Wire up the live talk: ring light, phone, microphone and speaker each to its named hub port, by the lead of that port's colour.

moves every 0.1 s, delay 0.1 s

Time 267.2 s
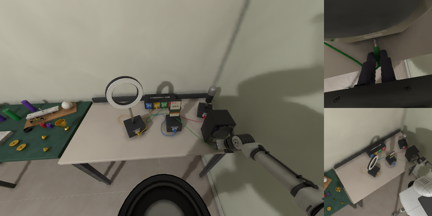C543 R593665333499592539600500503011e593576226

hold
R500500501
R500500504
R499500506
R499500506
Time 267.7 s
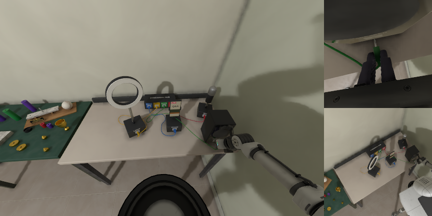C543 R593665334499592539600500503011e594576227

R500500505
R500501505
R500501505
R500502505
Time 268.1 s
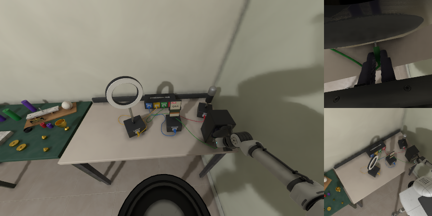C543 R593666336499592539600500503011e594577229

R500502505
R500502506
R500502507
R500502507
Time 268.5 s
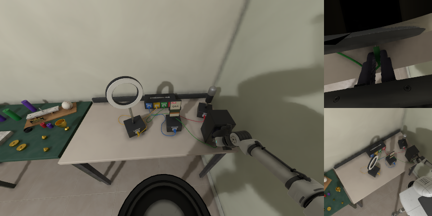C543 R593666337499592539600500503011e594577231

R500502506
R500502507
R500502508
hold
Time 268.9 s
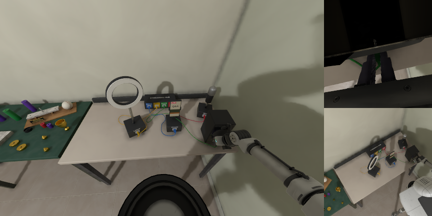C543 R593666338499592538600500503011e595577232

hold
R501501503
R501501499
R500500498
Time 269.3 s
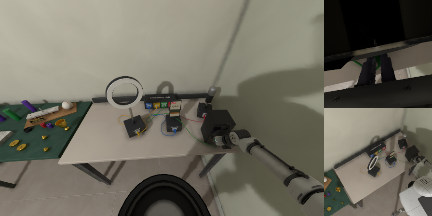C543 R593666338499592538600500503011e594577231

hold
hold
R500500500
hold
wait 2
